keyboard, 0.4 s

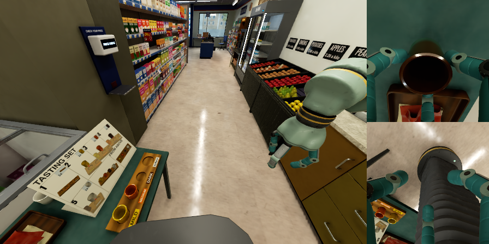R 302 326 231, 0 100 0, 0 0 -100, 60, tips 0 -38 147, 33 19 147, -33 19 146. L -742 670 -319, -3 100 -1, -88 -3 -47, 54, tips 0 33 147, 33 -19 146, -29 -17 147. Base. Head -5 38. Camera 760, 0 62 79, 100 0 0

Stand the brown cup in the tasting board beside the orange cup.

R> x1 L> r96 s1 x15
